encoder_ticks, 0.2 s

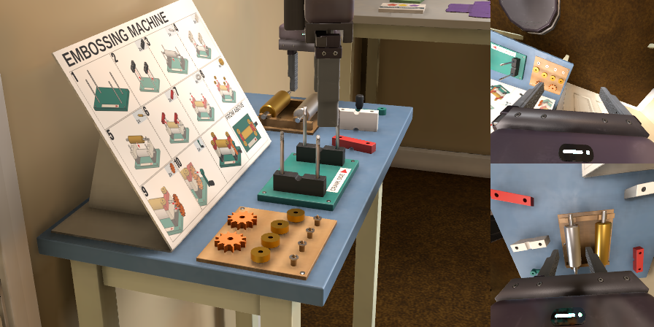R joints 109 38 -128 111 -60 5 -93, 435 -176 76, 0 0 -100, 95 -30 0, 52. L joints -19 125 12 105 -71 29 120, 433 421 242, 0 0 -100, 0 100 0, 110. Torso joints 729. Base. Camera 470 1179 484, 6 -92 -39, -100 -6 -2
3291,2475,588,3311,1362,2103,991,52,1835,3472,2189,3244,1242,2380,3412,110,729,0,0,2048

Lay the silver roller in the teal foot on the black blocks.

3269,2479,592,3300,1364,2090,979,52,1834,3472,2190,3243,1242,2381,3412,110,729,0,0,2048
